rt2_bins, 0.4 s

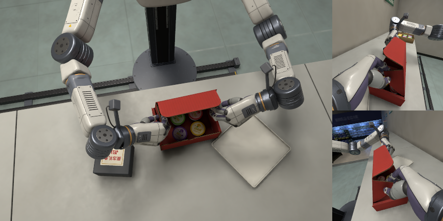R 607 -115 153, -61 35 -71, 43 90 7, 0, tips 12 38 123, 19 50 124, 2 55 128, -13 55 123, -27 50 110. L 603 66 151, -48 -51 -71, -62 78 -14, 0, tips 10 -40 123, 23 -49 123, 4 -56 128, -10 -43 56, -22 -42 51. Base. Camera 873 -140 883, -36 6 -93, 18 98 -1

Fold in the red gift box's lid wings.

0 132 129 123 129 133 125 255 129 128 128 128 128 128 128 128 128 128 127 127 128 128 128 131 129 123 126 131 128 255 129 127 128 128 128 128 128 128 128 128 128 128 128 128 128 128 128 128
